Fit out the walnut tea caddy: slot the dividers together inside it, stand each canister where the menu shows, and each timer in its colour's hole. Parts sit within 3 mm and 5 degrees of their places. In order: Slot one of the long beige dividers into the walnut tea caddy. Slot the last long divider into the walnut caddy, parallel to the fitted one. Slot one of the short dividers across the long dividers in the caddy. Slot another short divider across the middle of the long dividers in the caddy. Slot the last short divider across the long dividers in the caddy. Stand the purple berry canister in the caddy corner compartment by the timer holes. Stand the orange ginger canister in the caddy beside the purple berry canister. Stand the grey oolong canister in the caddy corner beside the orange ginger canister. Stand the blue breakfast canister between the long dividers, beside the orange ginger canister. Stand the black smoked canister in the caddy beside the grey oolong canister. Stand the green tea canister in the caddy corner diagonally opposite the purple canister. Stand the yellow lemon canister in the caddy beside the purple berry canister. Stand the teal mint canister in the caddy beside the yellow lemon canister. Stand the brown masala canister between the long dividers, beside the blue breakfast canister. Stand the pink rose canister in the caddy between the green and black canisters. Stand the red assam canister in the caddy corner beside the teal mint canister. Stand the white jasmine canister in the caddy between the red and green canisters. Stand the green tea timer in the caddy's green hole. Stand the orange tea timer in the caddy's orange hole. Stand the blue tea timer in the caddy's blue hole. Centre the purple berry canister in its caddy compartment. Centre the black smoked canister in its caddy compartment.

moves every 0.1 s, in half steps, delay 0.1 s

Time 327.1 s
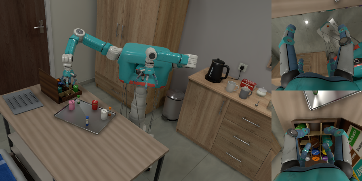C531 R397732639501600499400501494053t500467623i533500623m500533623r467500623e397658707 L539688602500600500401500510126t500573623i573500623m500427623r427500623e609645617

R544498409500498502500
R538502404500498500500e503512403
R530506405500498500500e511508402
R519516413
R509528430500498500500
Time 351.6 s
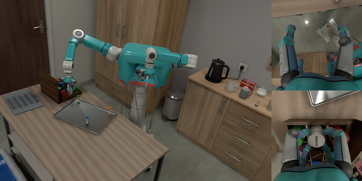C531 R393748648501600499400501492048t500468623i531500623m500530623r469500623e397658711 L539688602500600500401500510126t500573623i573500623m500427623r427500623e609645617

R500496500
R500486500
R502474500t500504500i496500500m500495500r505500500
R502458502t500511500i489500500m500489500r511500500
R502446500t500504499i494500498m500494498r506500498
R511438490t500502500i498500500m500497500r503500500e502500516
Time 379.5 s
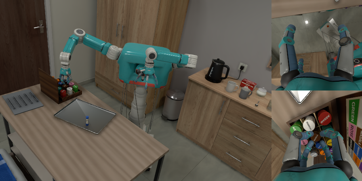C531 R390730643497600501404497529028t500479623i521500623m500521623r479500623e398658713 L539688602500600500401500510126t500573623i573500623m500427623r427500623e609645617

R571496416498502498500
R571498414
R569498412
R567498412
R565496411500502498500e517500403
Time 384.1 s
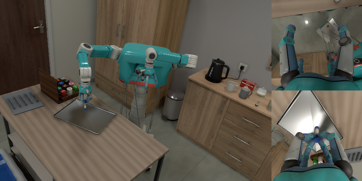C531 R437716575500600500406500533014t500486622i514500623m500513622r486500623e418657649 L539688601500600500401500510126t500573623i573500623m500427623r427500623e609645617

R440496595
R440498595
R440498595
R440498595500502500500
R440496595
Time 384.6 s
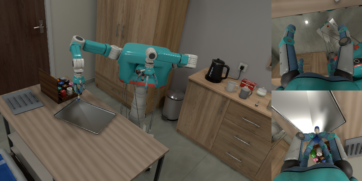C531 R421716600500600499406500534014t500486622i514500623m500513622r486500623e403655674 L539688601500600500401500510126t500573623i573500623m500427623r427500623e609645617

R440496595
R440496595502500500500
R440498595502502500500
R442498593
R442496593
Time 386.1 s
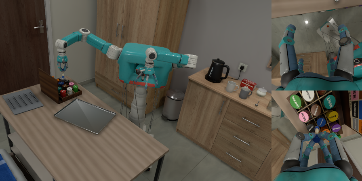C531 R372716675500600500407500537014t500486622i514500623m500513622r486500623e407663741 L539688602500600500401500510126t500573623i573500623m500427623r427500623e609645617

R442506591e521508534
R448522580e515508524
R458538566e511512519
R475554538e503504506
R490562515e499490496
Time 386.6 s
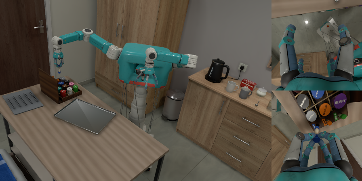C531 R359722695500600500407500537014t500486622i514500623m500513622r486500623e410665747 L539688602500600500401500510126t500573623i573500623m500427623r427500623e609645617

R498552502e497484490
R502532500e497488492
R502516500e499490494
Re499490494
R500500500
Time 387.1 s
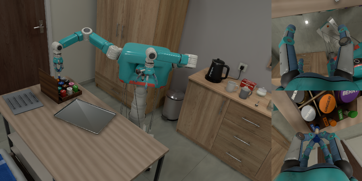C531 R358733696500600500407500537014t500486622i514500623m500513622r486500623e410661745 L539688602500600500401500510126t500573623i573500623m500427623r427500623e609645617

hold
hold
hold
Ri487499494m500489495r512499494
hold
hold
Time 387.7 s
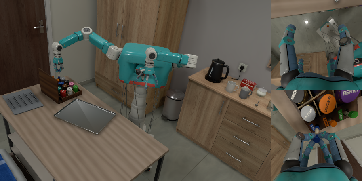C531 R358733696500600500407500537014t500486622i514500623m500513623r486500623e410661745 L539688602500600500401500510126t500573623i573500623m500427623r427500623e609645617

R500500500
R500506500i487499493r512499494e497490492
R500514500e497486490
R500518500e497490490
R500516500
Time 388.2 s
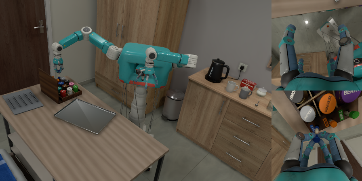C531 R358735696500600500407500537014t500486622i513500623m500513623r486500623e409659743 L539688602500600500401500510126t500573623i573500623m500427623r427500623e609645617

R500514502
Rt500508495i487499493r512499494
Ri487499493r512499494
Ri487499494r512499494
Rt500508496i488499493r512499494
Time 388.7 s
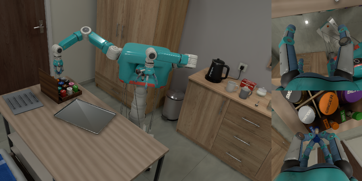C531 R358738696500600500407500537014t500486622i513500623m500513623r486500623e409659742 L539688602500600500401500510126t500573623i573500623m500427623r427500623e609645617

R500500500i487499493r512499494
R500506502i487499493r512499494
R500512502i487499493r512499494
R500520500i488499493r512499494e494494489
R500524500i488499493r512499494e494488483
R500520502i487499493r512499494
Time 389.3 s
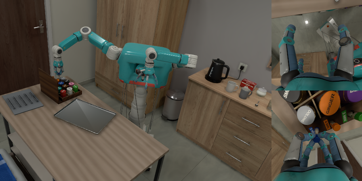C531 R358742696500600500407500537014t500486622i513500623m500513623r486500623e408658740 L539688602500600500401500510126t500573623i573500623m500427623r427500623e609645617

R500514500i487499494r512499494
Ri488499494r512499494
Ri487499494r512499494
Ri487499494r512499494
Ri487499494r512499494
Rt500506497i490499495m500491496r509499496
Rt500502499i497500499m500497499r503500499
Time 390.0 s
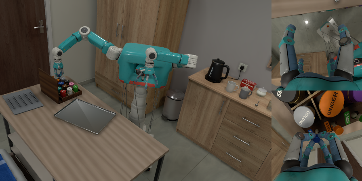C531 R358744696500600500407500537016t500485622i515500623m500514623r485500623e407658739 L539688602500600500401500510126t500573623i573500623m500427623r427500623e609645617

R500496502t500499500i501500500m500501500r499500500
Rt500498500i502500500m500502500r498500500
Rt500497500i503500500m500503500r497500500
Rt500497500m500503500
R500496500t500498500i503500500m500503500r497500500
R500488500i503500500m500503500r497500500
R500476502t500497501i505500500m500505500r495500500
R502456502t500488501i513500500m500513500r487500500
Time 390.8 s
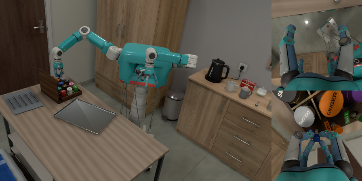C531 R358743696500600500407500537024t500481622i519500623m500518623r481500623e408658740 L539688602500600500401500510126t500573623i573500623m500427623r427500623e609645617

R504434497t500487501m500513500
R511418488
R517410478i505500500m500505500e514488514
R526412466r498500500e509490509
R533418457e504490499
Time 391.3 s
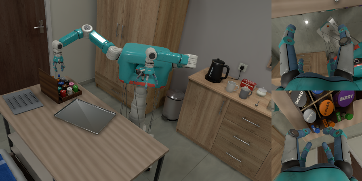C531 R361724692500600500407500537050t500468624i531500623m500531623r469500623e411654743 L539688602500600500401500510126t500573623i573500623m500427623r427500623e609645617

R534432455e499490492
R531446458e497494490
R524462469
R516476482
R507488491
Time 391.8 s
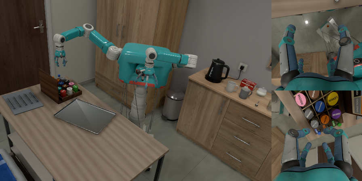C531 R369709682500600500407500537050t500468624i532500623m500532623r469500623e411653741 L539688602500600500401500510126t500573623i573500623m500427623r427500623e609645617

hold
hold
hold
hold
R494504497500496500500t500499500i502500500m500502500r498500500
R484512488500490500500
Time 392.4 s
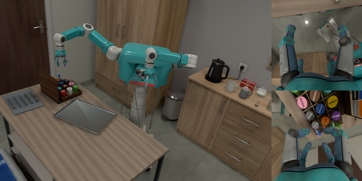C531 R369709681500600500407500536051t500468624i532500623m500532623r468500623e410653741 L539688602500600500401500510126t500573623i573500623m500427623r427500623e609645617

R473524477500480500500i501500500
R464536469500472500500
R457544465500468500500
R455550464498468500500
R455558462498468502500
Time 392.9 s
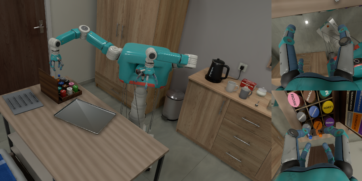C531 R359720673501600500401501513053t500467624i533500623m500534623r467500623e403655729 L539688602500600500401500510126t500573623i573500623m500427623r427500623e609645617

R457566463500468502500
R466568470500474500500
R475564479500480500500
R485546490
R494526497
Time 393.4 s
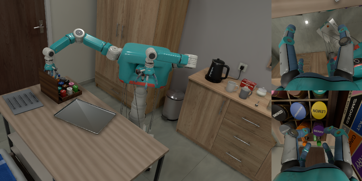C531 R350737665500600500400500492053t500467624i533500623m500534623r467500623e398658715 L539688601500600500401500510126t500573623i573500623m500427623r427500623e609645617

R498510500
R498504500498500500500
R500500500
hold
hold
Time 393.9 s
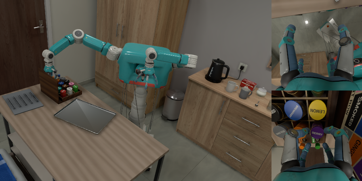C531 R350739665500600499400500492053t500467624i533500623m500534623r467500623e398658714 L539688602500600500401500510126t500573623i573500623m500427623r427500623e609645617

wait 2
R500506500
R502516498
R502530498
R500538502t500505500i495500500m500496500r504500500
R500532502t500506500m500495500r505500500
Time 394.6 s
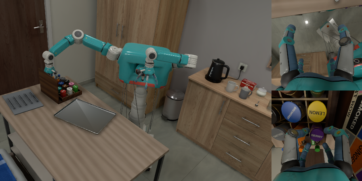C531 R350743665500600499400500492053t500467624i533500623m500534623r467500623e397659711 L539688602500600500401500510126t500573623i573500623m500427623r427500623e609645617

R500520502t500506500i495500500m500495500r505500500
R500508500t500506500i494500500m500495500r505500500
Rt500506500i494500500m500495500r505500500
Rt500501500i494500500m500497500r505500500
Rt500504498i495500498m500495498r504500498
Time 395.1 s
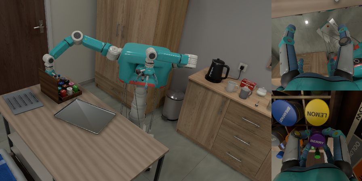C531 R350748665500600499400500492040t500475624i526500624m500528623r473500623e397660710 L539688602500600500401500510126t500573623i573500623m500427623r427500623e609645617

Rt500509496i488500495m500488495r512500495
Rt500515494i481500491m500481492r518500492
R502494502t500515493i479500490m500479491r520500491
R500490502i480500491m500480492
R500488502
R500488500t500514494r519500492
R500490500
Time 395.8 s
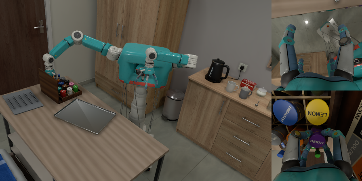C531 R350746665500600500400500492038t500476623i525500623m500527623r474500622e397660711 L539688602500600500401500510126t500573623i573500623m500427623r427500623e609645617

hold
R500496502
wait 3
R502500500
R502504498498500500500t500511496i485500494m500484495r515500495
R502508498t500504499i495500499m500495499r505500499
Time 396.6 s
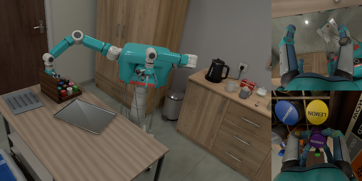C531 R351746665500600499400500492038t500476623i525500623m500527623r474500623e397660711 L539688602500600500401500510126t500573623i573500623m500427623r427500623e609645617

R500510500t500499500i501500500m500501500r499500500
Rt500498500i502500500m500502500r498500500
Rt500497500i503500500m500503500r497500500
Rt500496500i504500500m500504500r496500500
Rt500494500i504500500m500504500r495500500
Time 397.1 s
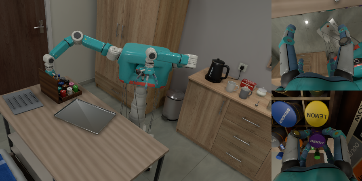C531 R350748664500600499400500492045t500472623i529500623m500531623r471500623e397660710 L539688602500600500401500510126t500573623i573500623m500427623r427500623e609645617

Rm500502500r497500500
Ri502500500
R500492500
R500482500
R502464502t500499500i501500500m500501500r499500500
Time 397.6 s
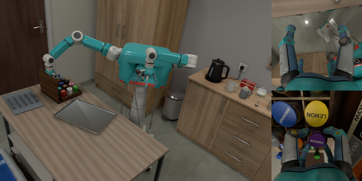C531 R350747664500600499400500492052t500468623i532500623m500533623r468500623e397660710 L539688601500600500401500510126t500573623i573500623m500427623r427500623e609645617

R502448502
R509440507i501500500
R524440513
R548450524e516492562
R571468533
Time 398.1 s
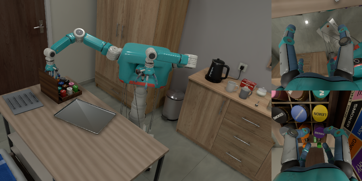C531 R356733667500600499400500492054t500467623i533500623m500533623r467500623e400657721 L539688601500600500401500510126t500573623i573500623m500427623r427500623e609645617

R586486541
R589498545502500500500
R582510537
R566526529
R545530520e511502521
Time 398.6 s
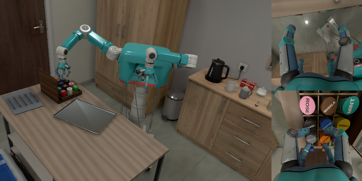C531 R377734676499600499400499492054t500467623i533500623m500533623r467500623e408653737 L539688602500600500401500510126t500573623i573500623m500427623r427500623e609645617

R520524511
R506516503
R502508502
hold
hold
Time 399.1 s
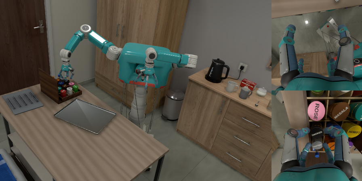C531 R380738678500600499400500492054t500467623i533500623m500533623r467500623e408654738 L539688602500600500401500510126t500573623i573500623m500427623r427500623e609645617

hold
hold
R500498500
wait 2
R500508500
R502518500
R502530500
R502536500t500505500i495500500m500496500r504500500
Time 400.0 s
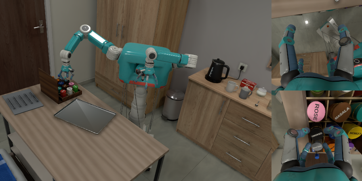C531 R380741678500600499400500492054t500467623i533500623m500533623r467500623e407654736 L539688602500600500401500510126t500573623i573500623m500427623r427500623e609645617

R500530500t500506500i494500500m500495500r505500500
R500520502t500506500m500495500r505500500
R500510502t500506500i494500500m500495500r505500500
Rt500506500i494500500m500495500r505500500
Rt500501500i497500500m500495500r502500500
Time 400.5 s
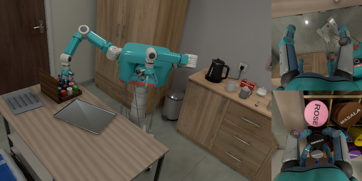C531 R380748677500600499400500492041t500474624i527500624m500528624r473500623e405655734 L539688602500600500401500510126t500573623i573500623m500427623r427500623e609645617

Rt500505498i492500497m500492498r507500498
Rt500511495i485500493m500485494r515500494
R500496502t500516493i479500490m500480491r521500491
Rt500515494m500480491
R500490500t500514494
R500488500
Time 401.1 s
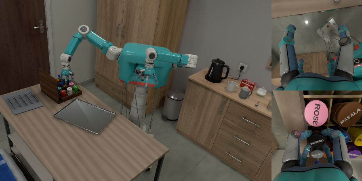C531 R380747678500600499400500492038t500475623i525500623m500526623r474500623e406655734 L539688602500600500401500510126t500573623i573500623m500427623r427500623e609645617

R500488500
hold
R500494502
hold
hold
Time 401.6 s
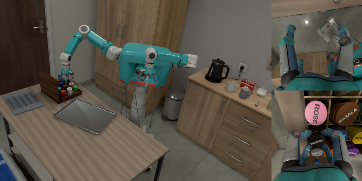C531 R380746678500600499400500492038t500475623i525500623m500526623r474500623e406654735 L539688602500600500401500510126t500573623i573500623m500427623r427500623e609645617

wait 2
R502502498
R504504497t500511496i485500494m500485494r515500494
R502508500t500504499i495500499m500495499r505500499
R500508500t500499500i501500500m500501500r499500500
R500504502t500498500i502500500m500502500r498500500
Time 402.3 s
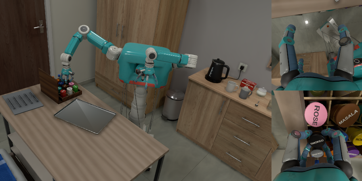C531 R381747677500600499400500492039t500475623i526500623m500527623r473500623e405654734 L539688602500600500401500510126t500573623i573500623m500427623r427500623e609645617

R500500502t500497500i503500500m500503500r497500500
Rt500496500i504500500m500504500r496500500
Rt500495500i505500500m500504500r495500500
Rr497500500
hold
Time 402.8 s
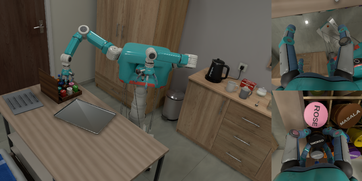C531 R381748677500600499400500492050t500469623i531500623m500532624r468500623e405654734 L539688602500600500401500510126t500573623i573500623m500427623r427500623e609645617

R500490502
R500478502
R500458502e511502523
R502438500
R502424500
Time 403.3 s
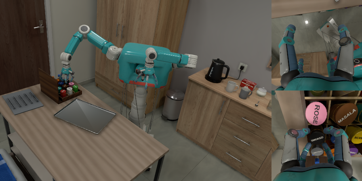C531 R380742677500600499400500492052t500468623i533500623m500533624r468500623e408654738 L539688602500600500401500510126t500573623i573500623m500427623r427500623e609645617

R500420500
R500416500
R500416500e510500517
R500420502e508502513
R500422502e505502507
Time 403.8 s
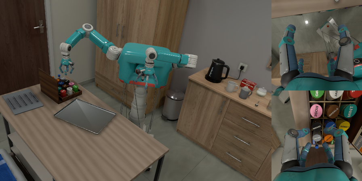C531 R381720677500600499400500492052t500468623i533500623m500533623r468500623e411653743 L539688602500600500401500510126t500573623i573500623m500427623r427500623e609645617

R500440500e502498500
R500458500
R500478502
hold
hold
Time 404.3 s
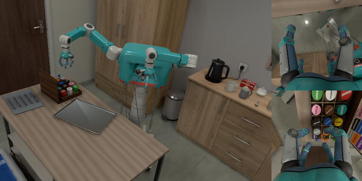C531 R381709677500600499400500492052t500468623i533500623m500533623r468500623e412653743 L539688602500600500401500510126t500573623i573500623m500427623r427500623e609645617

R500498500
hold
hold
R500498500
hold
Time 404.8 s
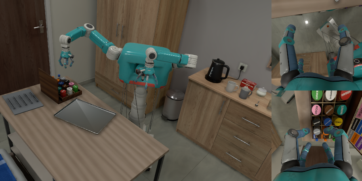C531 R381709677500600499400500492052t500468623i533500623m500533623r468500623e412653743 L539688602500600500401500510126t500573623i573500623m500427623r427500623e609645617

hold
hold
hold
hold
hold
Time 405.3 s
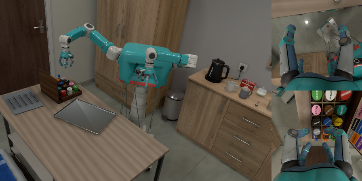C531 R381709677500600499400500492052t500468623i533500623m500533623r468500623e412653743 L539688602500600500401500510126t500573623i573500623m500427623r427500623e609645617

done
